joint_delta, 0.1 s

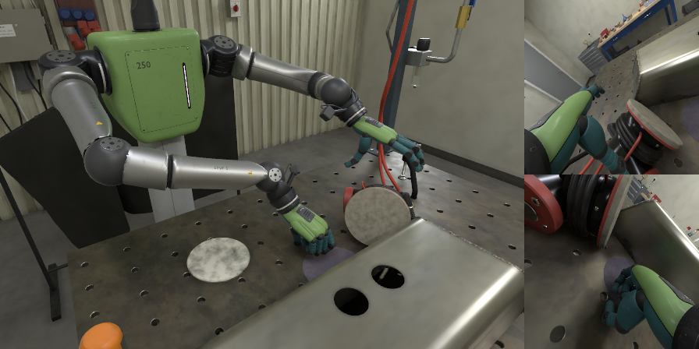R joints 71 4 -98 72 40 -53 64, 595 127 -3, 2 2 -100, 92 40 2, 9, tips 17 29 106, 18 64 108, 6 43 74, -10 40 66, -22 39 60. L joints 59 54 -57 105 31 -78 64, 630 315 174, 20 5 -98, -92 -33 -21, 96, tips 15 37 106, 21 -130 107, 4 -130 108, -12 -131 105, -30 -124 84. Camera 1013 -330 544, -71 52 -47, 60 80 -2

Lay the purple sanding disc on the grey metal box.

R500496502484507507488501t500499500i499501501m500501501r500500501l500500500 Lt501500500i500499500m500500500r500500500l500499499
